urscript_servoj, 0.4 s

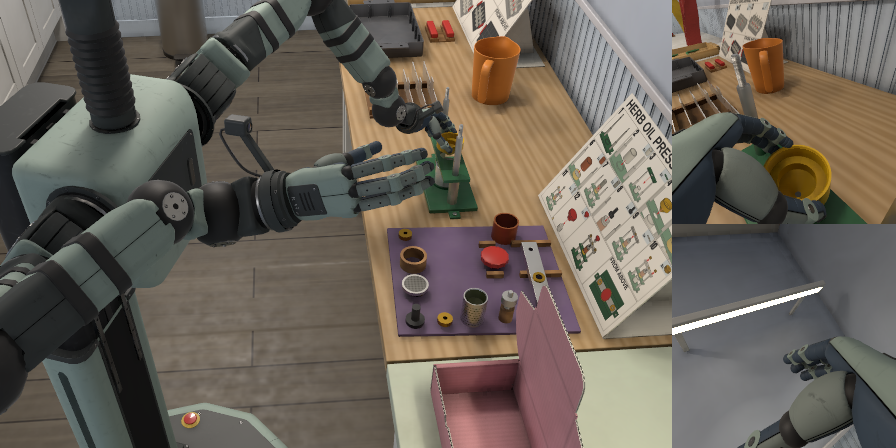R joints 143 61 73 141 36 62 31, 475 -135 604, 70 70 11, 61 -67 42, 81, tips 13 -10 103, 18 89 104, 3 90 105, -11 90 102. L joints 137 61 -12 98 18 38 42, 458 612 128, 66 6 -75, 9 -100 0, 53, tips 13 -6 105, 20 -71 105, 5 -72 105, -8 -36 48. Torso joints 786. Base. Camera 584 -730 1032, -21 73 -65, 96 27 -1
servoj([2.4974, 1.0576, 1.2667, 2.4524, 0.6267, 1.0876, 0.5341]) # right
rq_move(0) # right
set_thumb([0.013, -0.010, 0.103]) # right
set_index([0.018, 0.089, 0.104]) # right
set_middle([0.003, 0.090, 0.105]) # right
set_ring([-0.011, 0.090, 0.102]) # right
servoj([2.3919, 1.0587, -0.2101, 1.7084, 0.3160, 0.6650, 0.7360]) # left
rq_move(87) # left
set_thumb([0.013, -0.006, 0.105]) # left
set_index([0.020, -0.071, 0.105]) # left
set_middle([0.005, -0.072, 0.105]) # left
set_ring([-0.008, -0.036, 0.048]) # left
set_torso([0.786])
set_base([0.000, 0.000, 0.0000])

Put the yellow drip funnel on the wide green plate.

servoj([2.3402, 1.0679, -0.1810, 1.6884, 0.2972, 0.6731, 0.7304]) # left
rq_move(134) # left
set_thumb([0.014, -0.027, 0.103]) # left
set_index([0.020, -0.061, 0.104]) # left
set_middle([0.005, -0.060, 0.103]) # left
set_ring([-0.008, -0.035, 0.048]) # left
set_base([0.000, 0.000, -0.0003])
